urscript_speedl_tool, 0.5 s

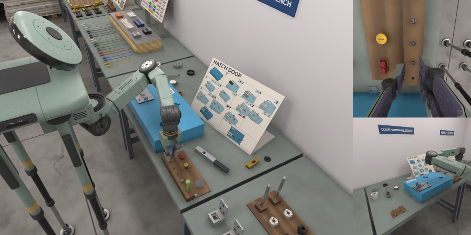R -28 947 804, 0 100 0, -89 0 -45, 22. Base. Camera 1042, 0 67 74, 100 0 0

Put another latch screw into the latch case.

speedl(in_tool([0.002, 0.002, 0.016, 0.00, 0.00, 0.00]), a=5)
rq_move(207)
set_base([0.000, 0.000, 0.000])
